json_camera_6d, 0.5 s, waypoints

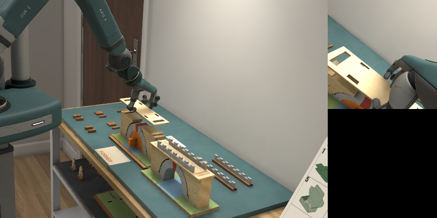R -73 4 1595, -12 89 44, 86 -13 50, 33, tips 16 14 110, 16 79 111, 6 44 63. Base. Camera 732, 7 -94 -35
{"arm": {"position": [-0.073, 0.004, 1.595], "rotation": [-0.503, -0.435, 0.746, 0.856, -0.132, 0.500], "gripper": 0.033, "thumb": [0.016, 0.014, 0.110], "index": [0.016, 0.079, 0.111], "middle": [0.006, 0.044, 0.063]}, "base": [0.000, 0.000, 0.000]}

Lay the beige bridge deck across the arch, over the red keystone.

{"arm": {"position": [-0.075, 0.003, 1.596], "rotation": [-0.504, -0.432, 0.748, 0.856, -0.133, 0.500], "gripper": 0.018, "thumb": [0.016, 0.021, 0.109], "index": [0.016, 0.074, 0.110], "middle": [0.006, 0.045, 0.063]}, "base": [-0.002, 0.000, 0.000]}
